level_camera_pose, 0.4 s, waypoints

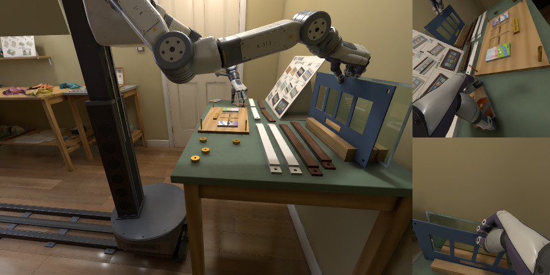R 408 74 577, 34 84 43, 94 -26 -24, 0, tips 15 42 124, 24 54 125, 6 54 126, -10 43 56, -22 42 51. L 177 263 1104, 0 100 1, -40 -1 92, 92, tips 15 6 125, 24 -100 126, 7 -101 125, -10 -40 66, -21 -39 59. Base. Camera 1078, -1 40 92, 100 3 0
R602519394534584543594474476000t500500500i500500500m500500500r500500500l500500500 L544566526500600501460499592092t500500500i500500500m500500500r500500500l500500500 B500500500

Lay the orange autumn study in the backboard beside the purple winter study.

R602519394533584542594475477000t506540475i495480489m498475483r500499500l501499500 L544566526500600500459500591075t500495499i500506499m500507500l501499500
